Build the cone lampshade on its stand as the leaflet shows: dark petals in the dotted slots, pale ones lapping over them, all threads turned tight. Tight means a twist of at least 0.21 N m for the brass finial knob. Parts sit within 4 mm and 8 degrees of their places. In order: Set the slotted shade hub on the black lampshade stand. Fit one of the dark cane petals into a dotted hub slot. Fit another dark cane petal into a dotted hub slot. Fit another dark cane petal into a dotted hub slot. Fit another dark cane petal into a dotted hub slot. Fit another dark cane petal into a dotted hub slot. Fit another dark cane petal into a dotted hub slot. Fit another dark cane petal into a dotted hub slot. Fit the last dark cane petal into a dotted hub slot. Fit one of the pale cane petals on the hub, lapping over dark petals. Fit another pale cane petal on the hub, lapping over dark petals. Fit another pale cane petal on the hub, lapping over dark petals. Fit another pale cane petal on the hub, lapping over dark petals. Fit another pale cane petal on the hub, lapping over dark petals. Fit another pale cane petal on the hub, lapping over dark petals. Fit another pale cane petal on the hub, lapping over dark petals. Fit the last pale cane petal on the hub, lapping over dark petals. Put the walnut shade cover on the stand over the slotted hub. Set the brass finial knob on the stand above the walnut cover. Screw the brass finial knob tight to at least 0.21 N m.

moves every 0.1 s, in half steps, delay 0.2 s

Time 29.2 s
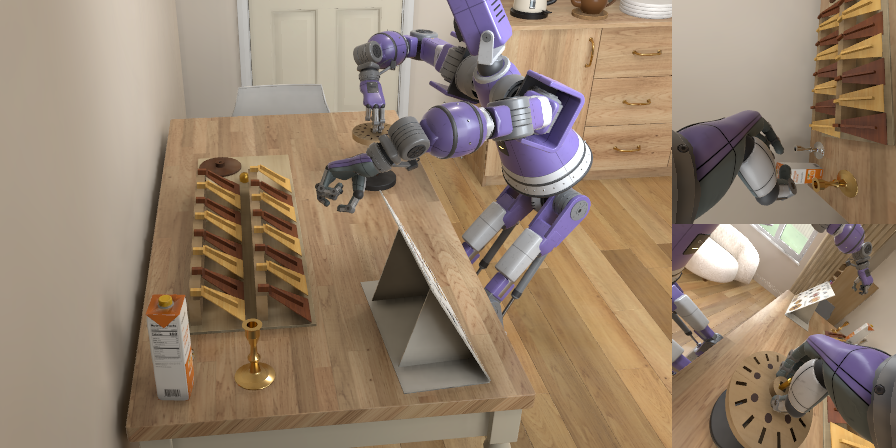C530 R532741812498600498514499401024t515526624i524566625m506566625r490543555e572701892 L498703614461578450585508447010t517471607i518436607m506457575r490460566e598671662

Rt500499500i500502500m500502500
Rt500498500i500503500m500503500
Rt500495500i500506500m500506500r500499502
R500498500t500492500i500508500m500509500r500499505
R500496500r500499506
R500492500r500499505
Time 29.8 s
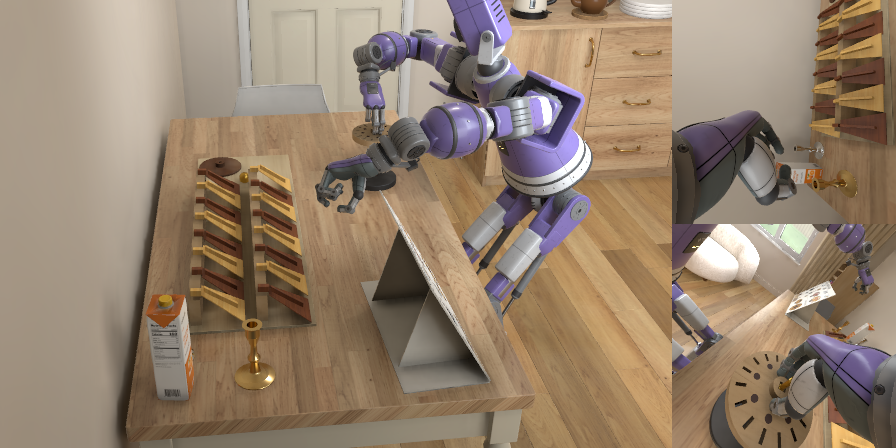C530 R532741812498600498514499401039t515520625i524574625m506574625r490542558e572701892 L498703614461578450585508448010t517471607i518436607m506457575r490460566e598671662

R500482500r500499505
R502450500r500499504
R496422499498500502500r500499503
R463436481497504510500
R426470462497510519500t500504500i500497500m500497500
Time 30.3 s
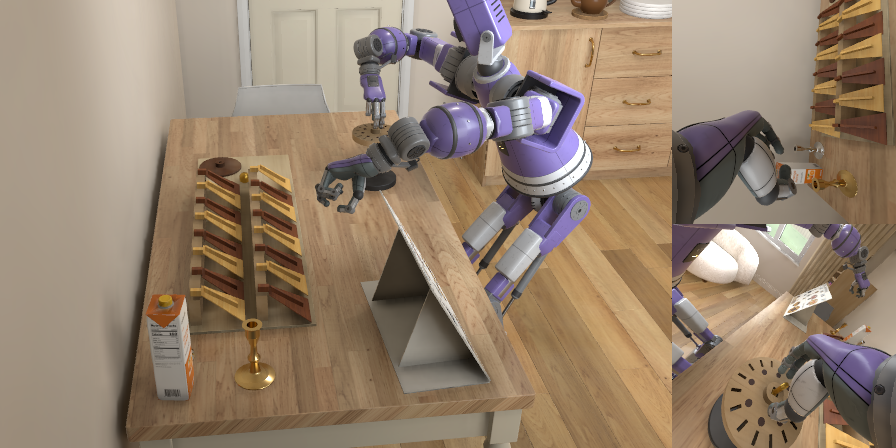C530 R531730812497600498514498401046t515516625i524577625m506578625r490541565e571700892 L498703614461578450585508447010t517471607i518436607m506457575r490460566e598671662

R404506451495514525500t500509500i500491500m500491500
R396530448494514527500t499512500i500488500m500488500
R392542446494514529500t500502500i499499500m500499500
R396544448496516529500t500507499i499497499m500497499r500500499
R413540458497512525500t500504500i500496500m500495500r500500501
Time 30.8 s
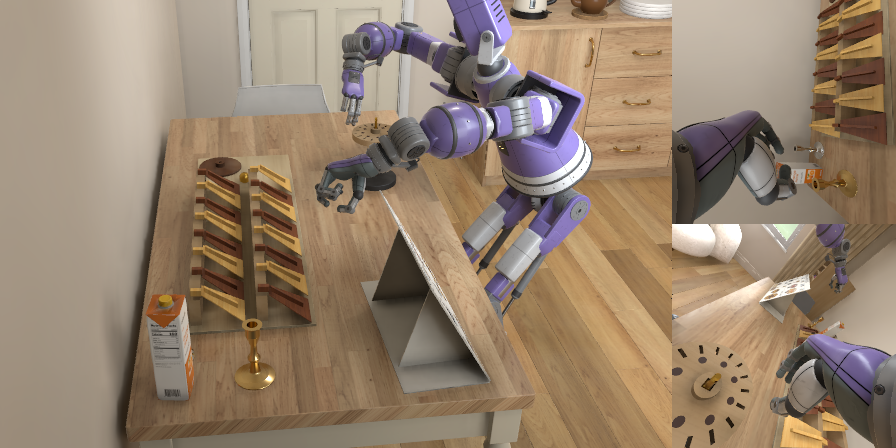C530 R506731799476597495503496400027t515526625i524567626m506568626r490540566e555693886 L498703614461578450585508448010t517471607i518436607m506457575r490460566e598671662

R440532472499508518500i500495500m500495500
R468520486498504512500t500501500i501500500m500499500r500500501
R490508497499502506500t500508498i500497499m500497499r500500498
Rt500502500i500499500m500498500r500500499
Rt500506498i499496499m500496499r500500498
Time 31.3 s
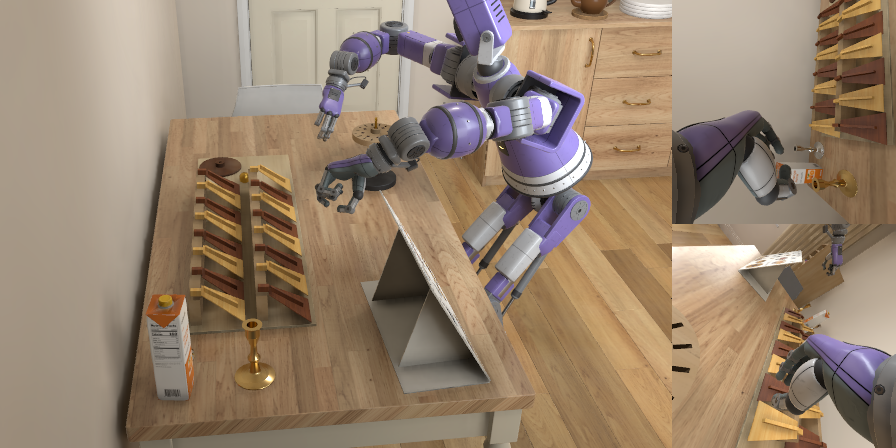C530 R492738793463593496497494400018t515531624i524564625m506564625r490540566e547692881 L498703614461578450585508447010t517471607i518436607m506457575r490460566e598671662

Rt500497501i500500501m500501501r500500501
B501502501
B504506503
Rt500498500 B507510505
B510514507
B513518510
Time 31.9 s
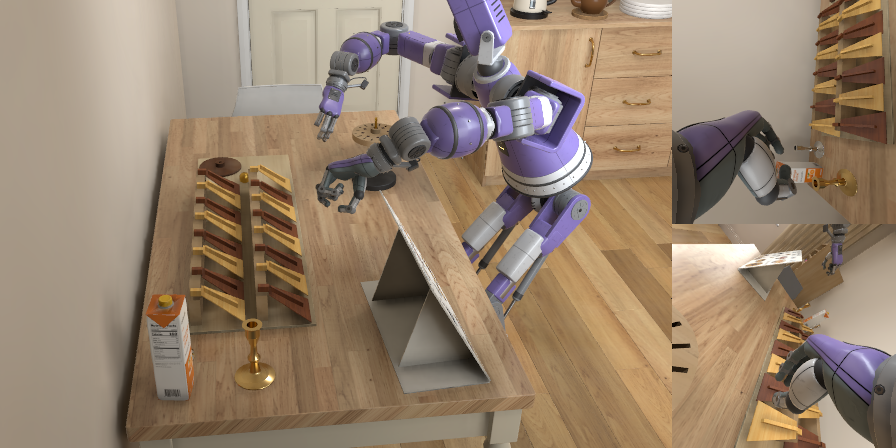C530 R491738791462593496498494400017t515531625i524563626m506564626r490540566e546692878 L499703612462577450585508448010t517471607i518436607m506457575r490460566e598671659

B515521512
B517524513
B520528514
B522531516
B523533518
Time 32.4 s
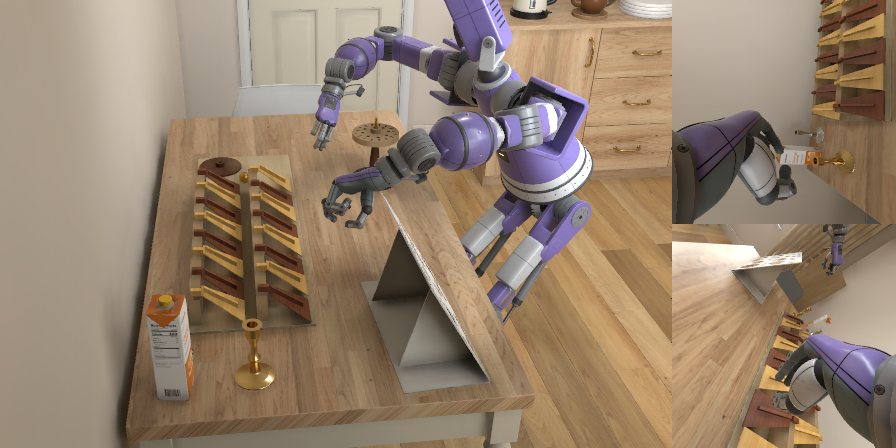C530 R488738771463593494502494400018t515530624i524563626m506564626r490540566e539692860 L504703593464578448587508452010t517471607i518436607m506457575r490460566e601671643

B524535519
B525536519
B526537519
B527538520
B527539521
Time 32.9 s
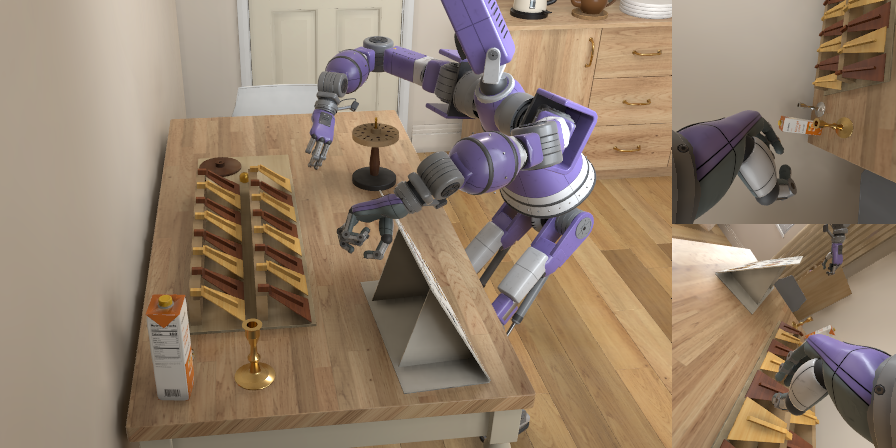C530 R485738739463593492509495401018t515530624i524563626m506564626r490540566e530692830 L513703562467578446590508458010t517471607i518436607m506457575r490460566e607671619

B527540521
R502500498 B526538520
B526537520
B525536519
B524534518
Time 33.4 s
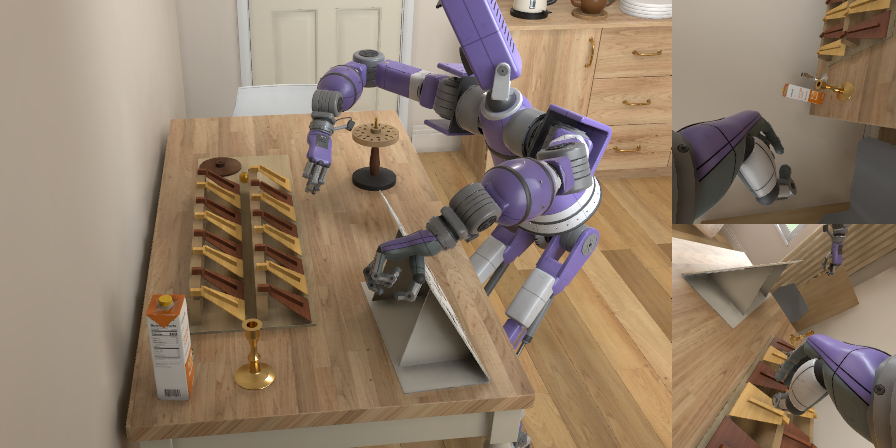C530 R485738702464593489516495401018t515530624i524563626m506564626r490540566e522692797 L526704528472578444593509465010t517471607i518436607m506457575r490460566e615671592

B523532517
B521530516
B518526514
B516523513
B514519510
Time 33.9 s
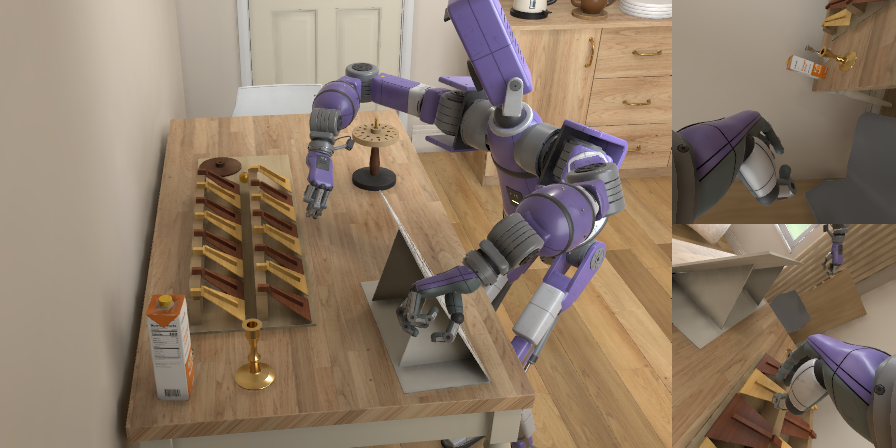C530 R487738672465593487523495403018t515530624i524563626m506564626r490540566e518692770 L539704501475578442595508471010t517471607i518436607m506457575r490460566e624671571

B511516508
B508512506
B506508505
hold
hold
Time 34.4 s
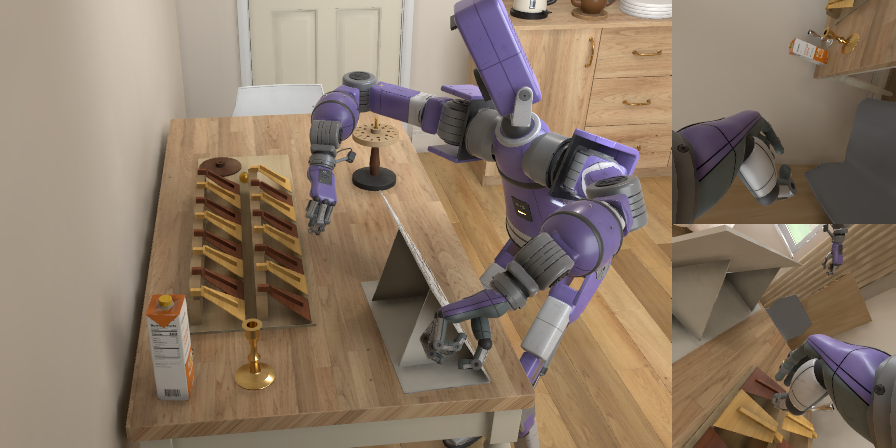C530 R488738656465593486526495404018t515530624i524563626m506564626r490540566e516692757 L547704487477578441596509474010t517471607i518436607m506457575r490460566e628671561

hold
hold
hold
hold
hold
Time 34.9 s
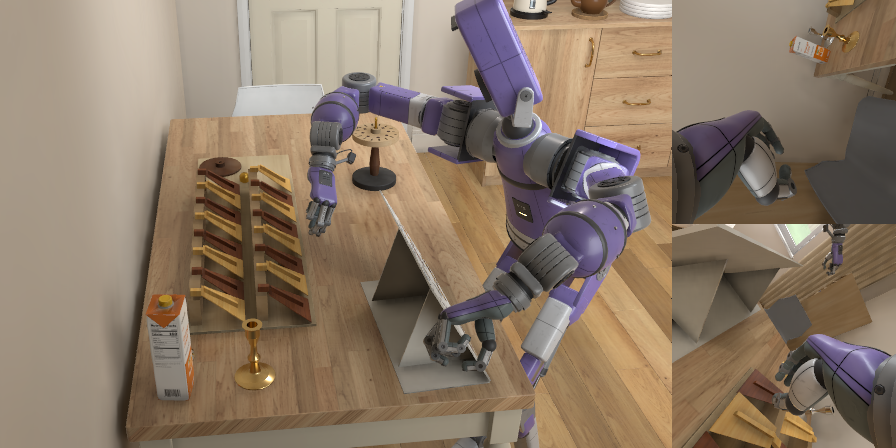C530 R488738656465593485526494404018t515530624i524563626m506564626r490540566e516692757 L547703487477578441596508474010t517471607i518436607m506457575r490460566e628671561

hold
Rt500498500i500503500m500499499
Rt500489502i499514502m499490491
Rt500478503i498529502m499481474
Rt500466499i495531499m500483461
Rt501472498i496526496m501492466
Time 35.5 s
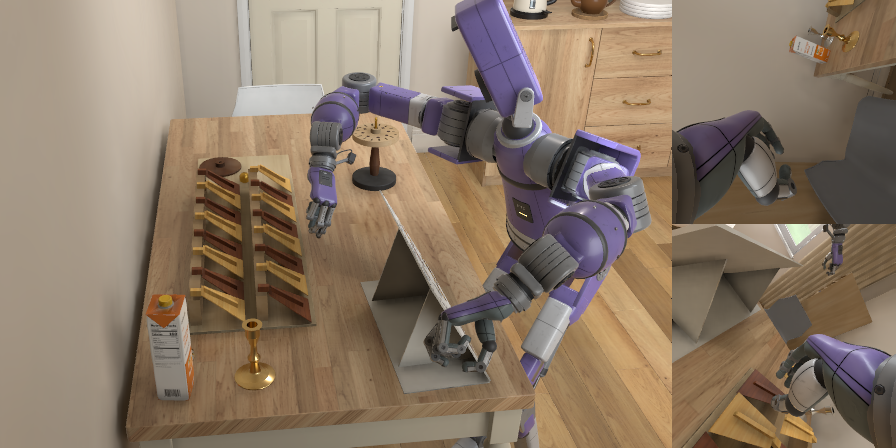C530 R488738656465593485526495404031t515519627i523579628m505551613r490540566e516692756 L547703486478578441596508474010t517471607i518436607m506457575r490460566e628671561

Rt500481497i494515496m501500478
Rt500491498m500500490
Rm500500495
Rt500499500i499500500
R488496488499502504500t500506501i499494501
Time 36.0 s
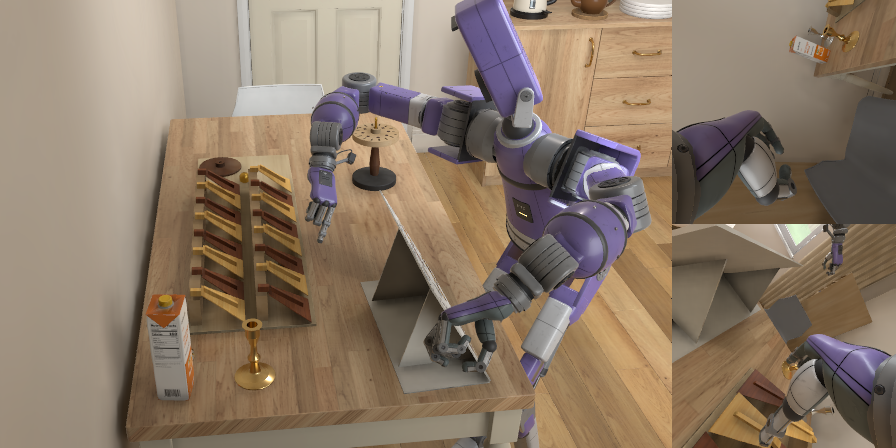C530 R488738656465593485526495404071t515489623i516606624m506544576r490540566e516692756 L547703486478578441596508474010t517471607i518436607m506457575r490460566e628671561

R469492468497506510500t500512501i500489501
R451512450494510515500t500514501i500488501
R434544434493512521500i500488494
R437558436493510521500i500487486
R450552448495508519500t500501497i501488484
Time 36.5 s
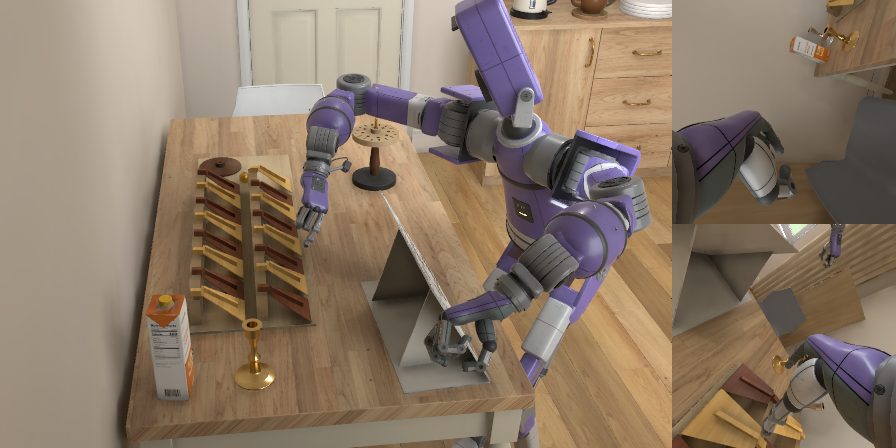C530 R478741646455588485520494402048t515504626i515590624m506544574r490540566e510692748 L547703486478578441596508474010t517471607i518436607m506457575r490460566e628671561

R460542459494508515500t500505492i501490489
R463538463496508515500t500511484i501490496e482530458
R461544465496506515500t500510484i501490499e489554465
R461550469498506512500t501510490i501492500e496570468
R471546480t501509496i501495500e498556474
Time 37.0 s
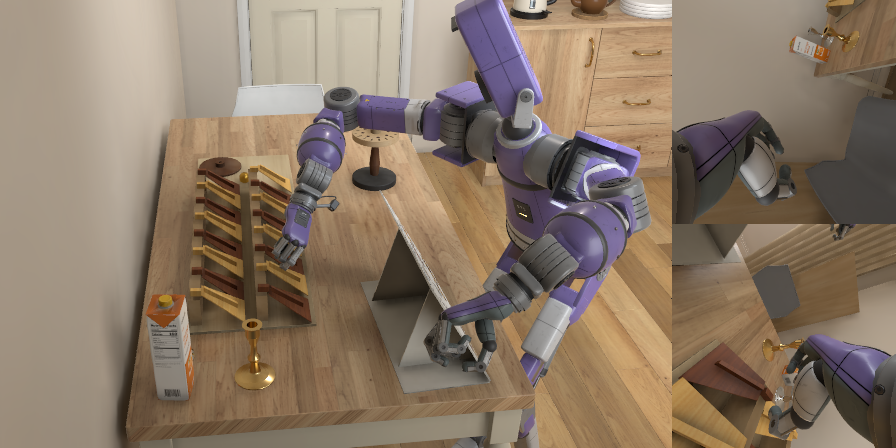C530 R466753634442580485515492401027t516515610i517570608m506544574r490540566e504699735 L547704486478578441596508474010t517471607i518436607m506457575r490460566e628671561

R485530492499502504500t501511499i500496500e503536490
R494514499t501509500i500497500e502516498
Rt500501500i500498499
Rt500501498i501493497m500500498r500500498
Rt500499500i500499500m500500501r499500500
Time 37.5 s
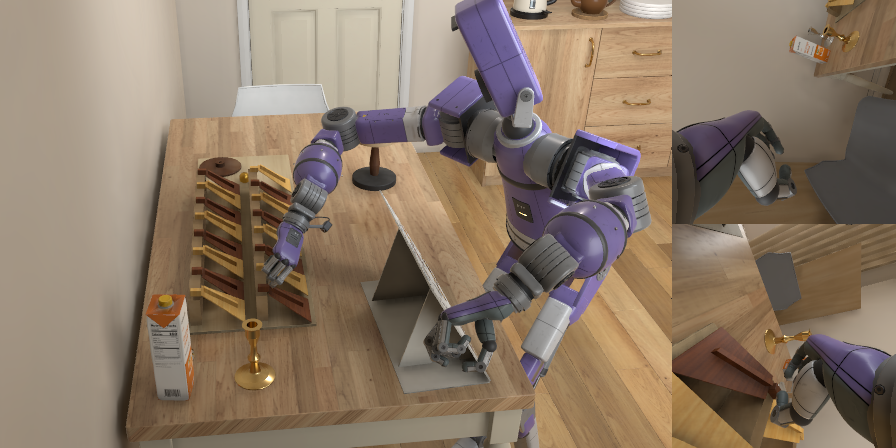C530 R462760631439578485513492401011t517528607i518564608m506543574r490540566e504708732 L547704486478578441596508474010t517471607i518436607m506457575r490460566e628671561

Rt501503500i500501501m500500501r500500501
Rt500504499i500498499m500501500r501500500
Rt501500500i500501500m500501500r501500500
Rt500500501
Rt500500501m500500501r499500500
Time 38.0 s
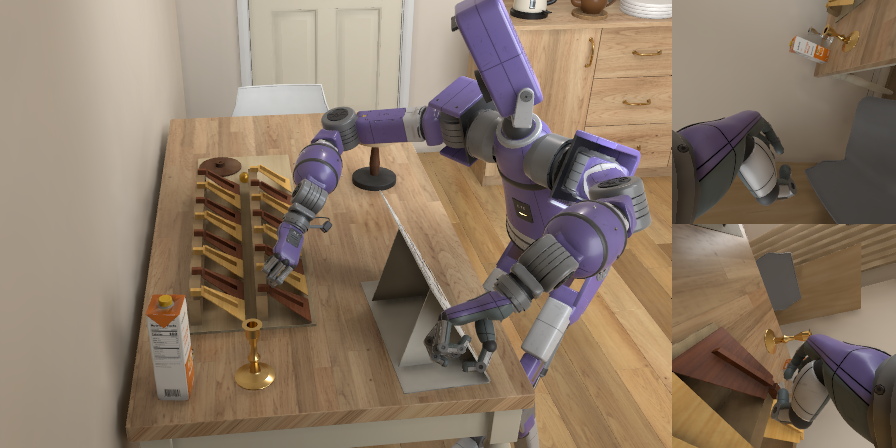C530 R462760631439578485513492401007t517530606i518561607m506544574r491540566e504708732 L547703486478578441596508474010t517471607i518436607m506457575r490460566e628671561

hold
hold
R494510497500500498500
R487520496e501518490
R485526494e503526490
R485522496t500503500i500498501e503522490
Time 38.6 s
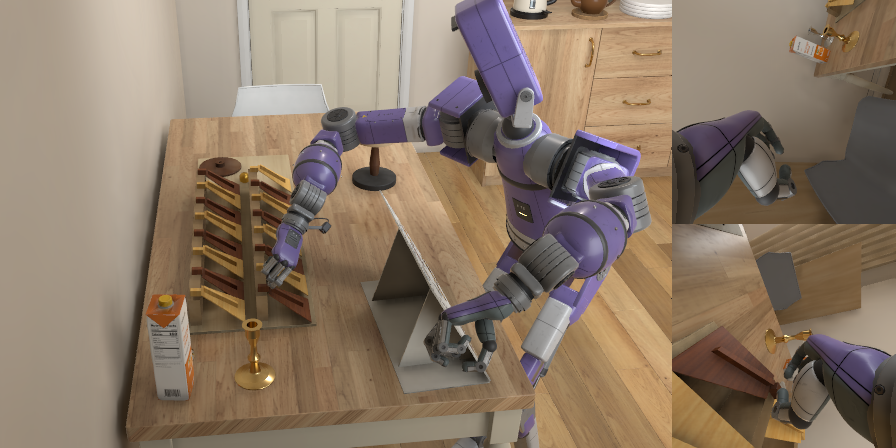C530 R460762630439578485513492401008t518530607i518563607m506544574r490540566e504709731 L547703486478578441596508474010t517471607i518436607m506457575r490460566e628671561

R490514497t500505500i500496501e501514492
R494508501i500495500e501510496
R496504501t500503500i501494500e502508500
Rt500497500i501494500
Rt500500498i500497498
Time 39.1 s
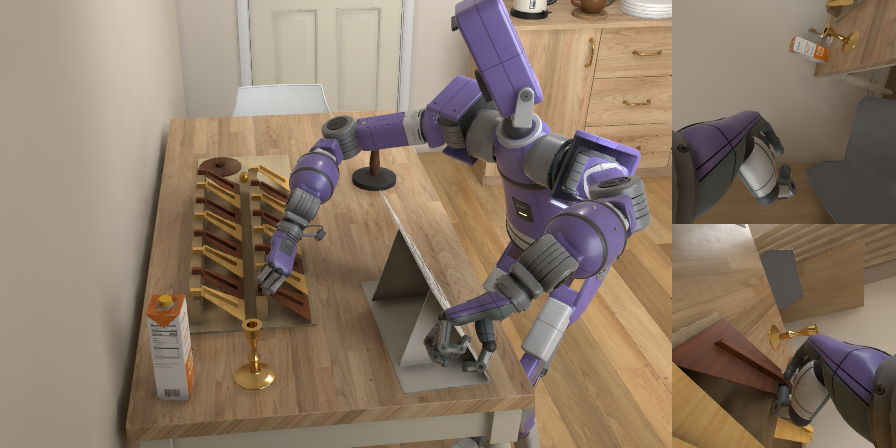C530 R458766630439578485513492401002t518534607i518559608m506544574r490540566e505713729 L547703486477578441596508474010t517471607i518436607m506457575r490460566e628671561

Rt501509495i501492494m500500497r500500498
R500498500t502517491i503487490r500500497
R502490500500500502500t502517491i503486490m500500497
R502480500499500506500t502519490i504483489m500500497r500500497
R504476499498500512500m500500497r500500497e505510509
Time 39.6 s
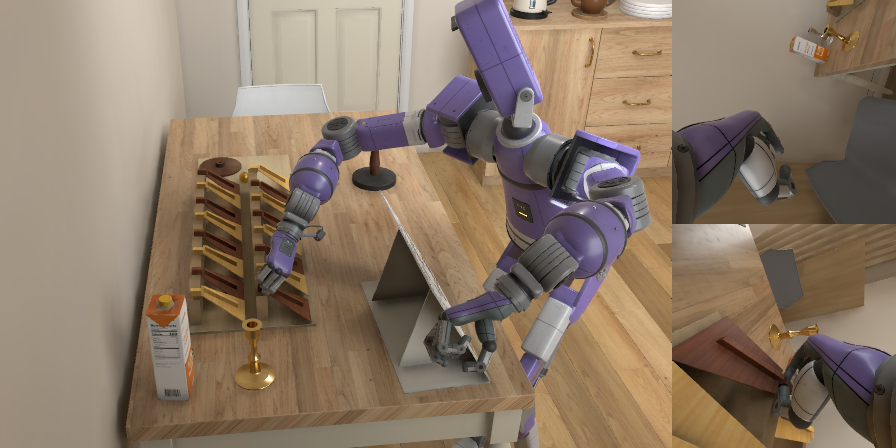C530 R458765630439578485513492401001t518534606i519557608m506544571r490540563e505713730 L547703486478578441596508474010t517471607i518436607m506457575r490460566e628671561

R504476499498500514500m500500497e508516511
R502482500498500514500m500500497r500501497e507514509
R498484500500500514500e507514505
R480482499m500500497r500501497e501508496
R461476495500500500500e496500486
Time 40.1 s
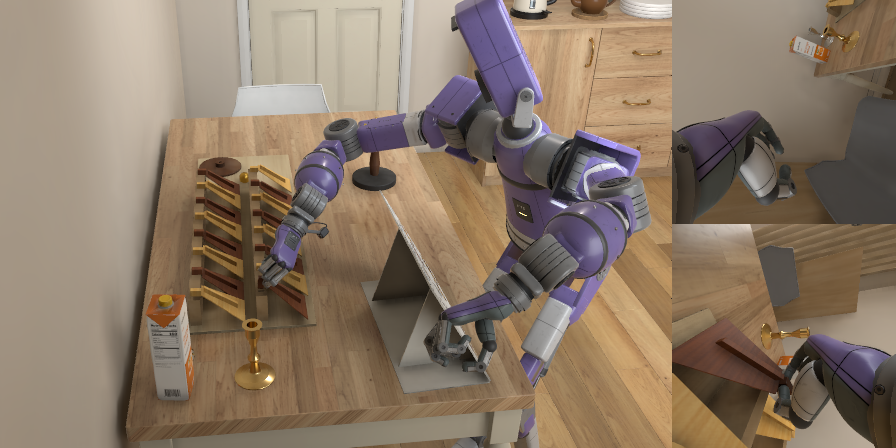C530 R458759630430569484514492401001t517535606i518557609m506544567r490541559e507716732 L547703486477578441596508474010t517471607i518436607m506457575r490460566e628671561

R463464495499500492500m500500497r500501498e492488485
R479452497500500486500e490478489
R496430503501496490500e490466501
R514414510501490496500
R541410531502476498500
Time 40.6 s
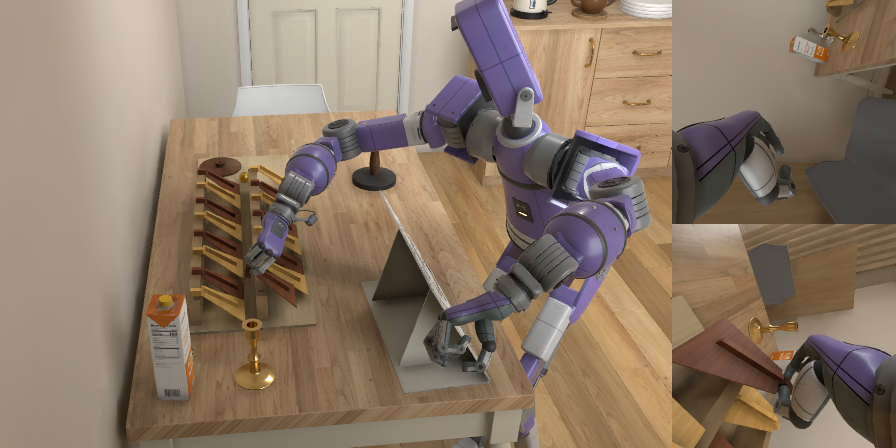C530 R452748629434573484515491401001t517535606i518557609m506544563r490542556e505712730 L547704486478578441596508474010t517471607i518436607m506457575r490460566e628671561

R563416548499462496500
R582438563499450496500
R595456572499440496500
R599480575501438494500
R600488579501436494500
